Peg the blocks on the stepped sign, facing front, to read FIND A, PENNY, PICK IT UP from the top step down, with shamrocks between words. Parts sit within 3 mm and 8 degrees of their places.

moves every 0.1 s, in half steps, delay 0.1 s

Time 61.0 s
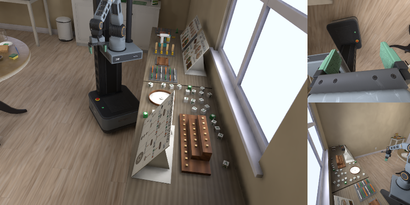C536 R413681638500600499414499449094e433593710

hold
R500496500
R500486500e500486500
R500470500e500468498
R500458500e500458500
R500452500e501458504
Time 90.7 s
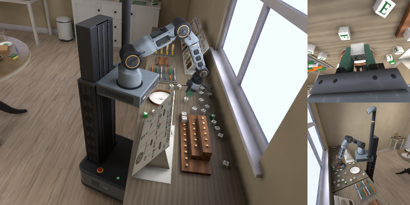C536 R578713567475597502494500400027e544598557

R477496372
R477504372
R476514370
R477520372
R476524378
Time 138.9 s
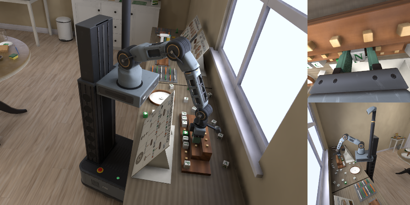C536 R576720470500600500492500400037e536603500

hold
hold
R500478500
R501458506500500500511
R505458530500498500500
R509472562500496502500
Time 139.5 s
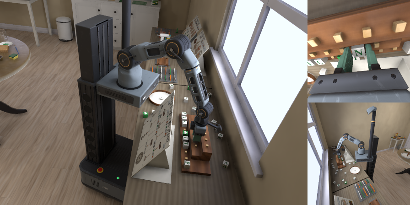C536 R577715470500600500492500400033e535600501

R515480595499488504500
R517482617499478504500
R519486627499468506500
R519488627500462508500
R519490627500458508500
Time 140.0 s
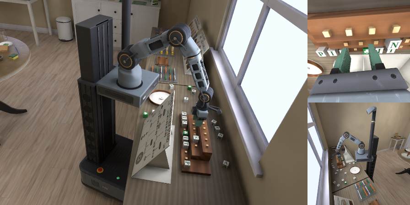C536 R581709497497600499508499400044e537592517

R517494630500456508500
R517498630498456509500
R519502627498456509500
R519508627498456507500
R519512627498456507500
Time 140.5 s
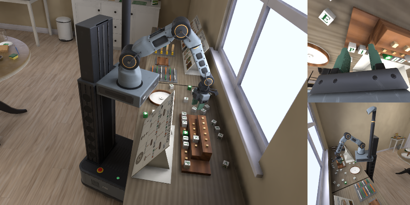C536 R586708533490599494548500412044e541591538

R519516627496456507500
R520520625496456507500
R520526623495458505500
R520528623495458503500
R520530623495458503500
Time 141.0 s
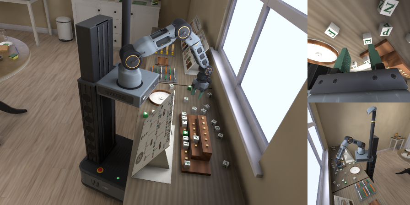C536 R591712564488598485577500436044e545601560

R519532621495464503500
R518534617497472503500
R516534607498482500500
R510530576498490500500
R507524544
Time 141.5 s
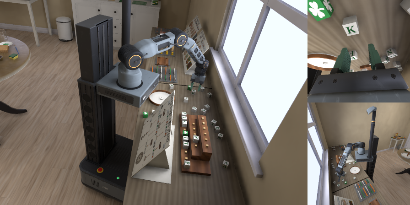C536 R597722600491597476594500466044e545621580

R505514519
hold
hold
hold
hold
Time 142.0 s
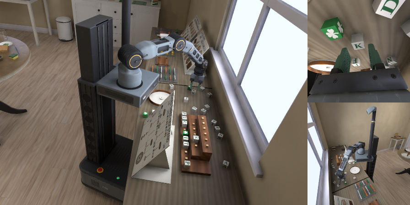C536 R598725607491596475595500467044e544629583

R501524498502498500500
R500546498500498500475
R500542498500498500500
R500522500
R500508498
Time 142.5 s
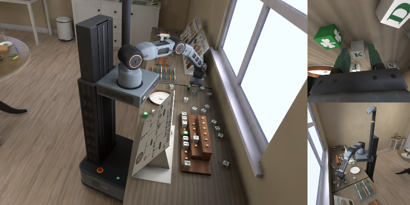C536 R598731606491596475595501468044e545634583

hold
R500500500
hold
hold
hold
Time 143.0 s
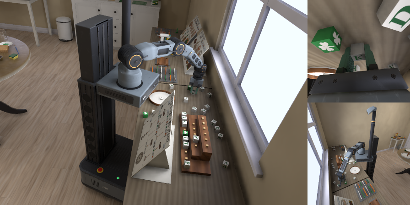C536 R598733606492597476595500469027e545635583

R499482496
R497466486500502500500
R489456453500508500500
R478456417500516500500
R471462392500530500500
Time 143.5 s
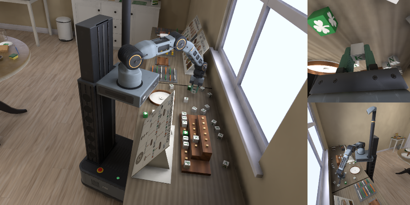C536 R596726599491597476594500465027e545626581

R467474381498542500500
R464482377499548502500
R464486377499550502500
R466488377498552500500
R466488377498552500500
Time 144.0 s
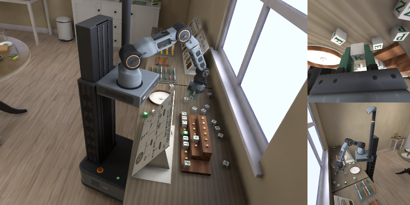C536 R586720566482597482571500430027e547606563

R466488377500552500500
R466488377500552500500
R466488377498552500500
R466488379498552500500
R466492379500550500500
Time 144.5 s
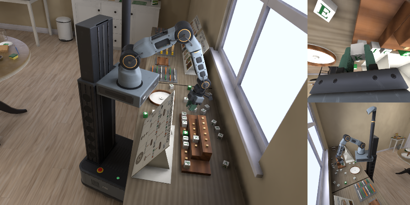C536 R577717535476597492533500406027e546597540

R466496379500546502500
R467504382498538500500
R470514394498526500500
R477524430498512500500
R487526462498504500500
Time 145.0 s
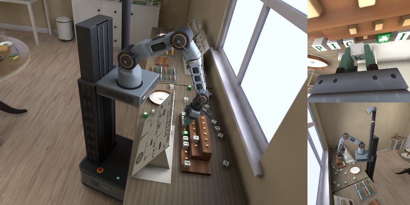C536 R567718501474597502493501400027e541596518

R495518487
hold
hold
hold
R500514500
R500528500
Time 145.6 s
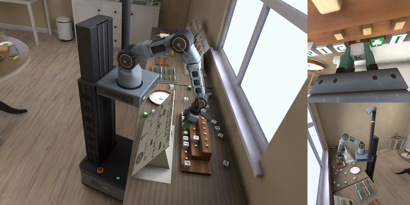C536 R566721499474597502493500400027e542599514

R500530500
R500524500
R498520500
R500518500
R500512500
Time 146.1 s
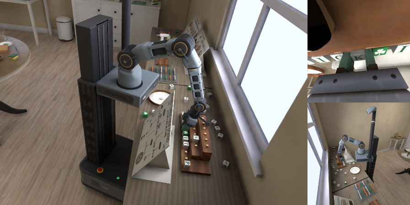C536 R565728499474597502493500400027e544605513

hold
hold
R500502500500500500510
R500500500500500500505
hold
hold
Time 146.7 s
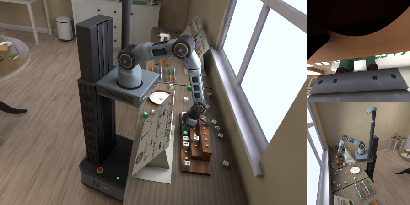C536 R566729499474597502493500400027e545605513

hold
hold
hold
hold
hold
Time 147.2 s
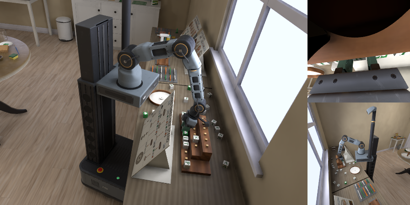C536 R566729499474597502493500400032e545606513

hold
R500474500
R500448500500500500511
R504442501500504500500
R512448507500512500500
R528454530499536496500
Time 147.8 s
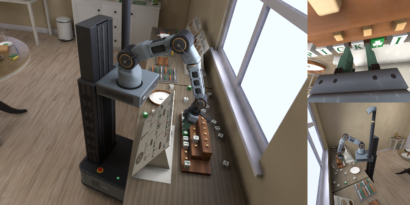C536 R566720499475597502492500400032e541599514

R540460554499560494500
R545468567498576492500
R548476569496588491500
R547482567494592493500
R549488566492592494500
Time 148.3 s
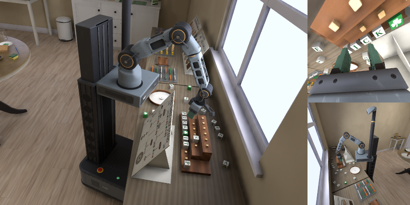C536 R575711511483598511445500416043e539592522

R549494564490588494500
R544500561491584496500
R541506556493578498500
R536512553493574498500
R533516550492570500500
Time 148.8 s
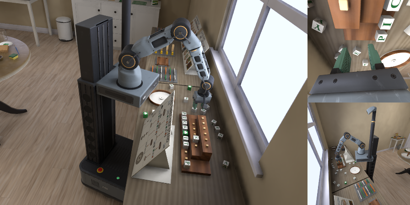C536 R589709530499599510400500492043e541591532

R532516548492568502500
R532520546492568502500
R532524546492568502500
R533530552495560503500
R534532555497550503500
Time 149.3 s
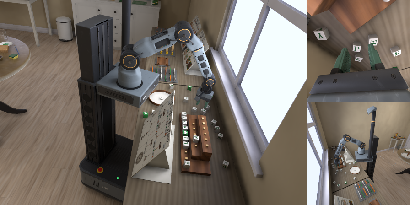C536 R598714543501600502417500555043e546598542

R527530543497532503500
R517524527498514500500
R507514511
R503504503
hold
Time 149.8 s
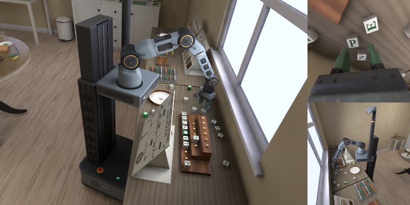C536 R605721553500600500434500575043e551607548

hold
R502512493
R505524486
R506538482
R506544484
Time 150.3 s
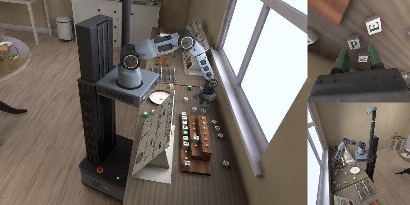C536 R605723552500600500434500575043e552610547

R505542488
R501532496
R500518500
hold
hold
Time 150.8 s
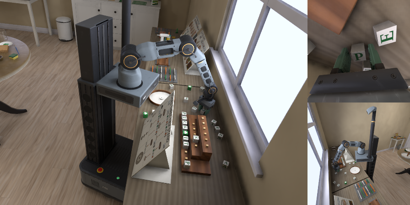C536 R606733549500600500434500575043e554618546

R498498500500502500475
hold
R500500500
hold
hold
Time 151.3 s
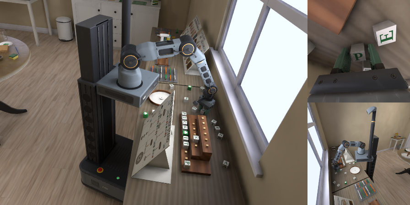C536 R606733549500600500434500575043e554618546

hold
hold
hold
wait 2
R500484500
R499464502
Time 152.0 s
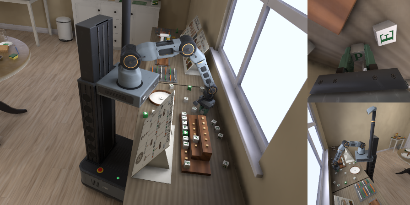C536 R606733549500600500434500575027e554618546

R493444512
R486432518500496500500
R483430498500482500500
R479436474500464502500
R476446454500442502500
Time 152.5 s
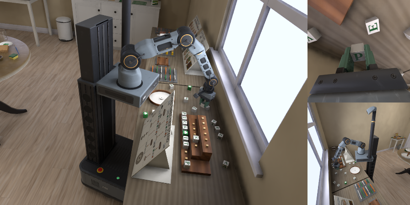C536 R604718551501600500430501571027e549604547

R474456447500424500500
R474462447500416500500
R474466447500416502500
R472472445500416502500
R472476443500416500500
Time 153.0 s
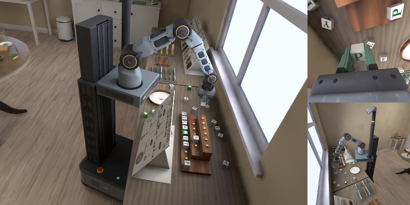C536 R597707539501600500401501517027e542592539

R472482443500418500500
R472488443500418500500
R471496441500418500500
R471502441500420500500
R471508441500418500500
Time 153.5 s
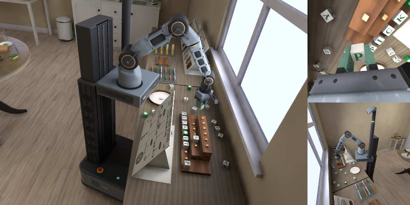C536 R588702521500600500423500436027e537586531

R472514443500420500500
R471528441500426500500
R472540443500436500500
R480542462500460500500
R489534482498482500500
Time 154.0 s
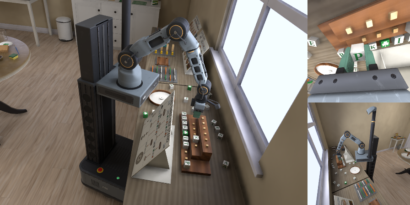C536 R581707507500600501479501402027e536588521

R497518495
hold
hold
hold
R500514502
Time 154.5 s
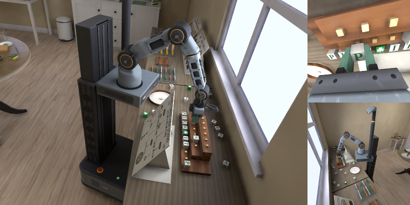C536 R579712503500600500492500400027e538591519

R499528502
R500530500
R500524500
R500520500
R500518500
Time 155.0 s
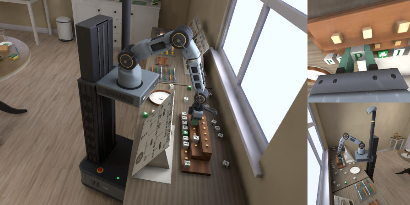C536 R579719503500600500492500400027e540595518

R500510500
hold
hold
R500502500500500500510
R500500500500500500506
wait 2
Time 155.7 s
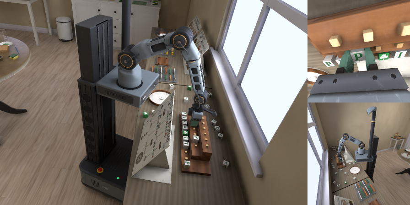C536 R579720503500600500492500400028e541597518

hold
hold
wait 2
R500478500
R501456506500500500511
R506452532500506500500
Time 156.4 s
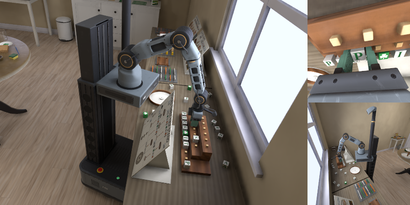C536 R579719503500600500492500400033e541596518

R514460565500514500500
R524470597500528502500
R529484618500542502500
R529510625500548500500
R526536623500550500500
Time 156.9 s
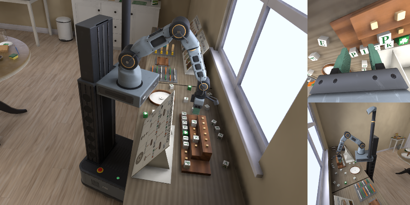C536 R583709520500600500476500403044e539589531

R524556614500546500500
R522564598502538500500
R515556568502524500500
R508540539501510498500
R504520516
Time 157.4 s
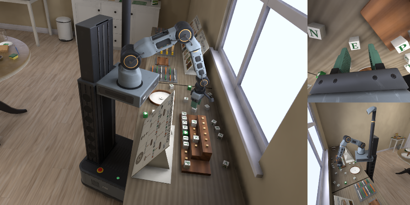C536 R590722551499600500438499421044e547601547

R501506504500500500500
hold
hold
R500526498
R500548498500500500475
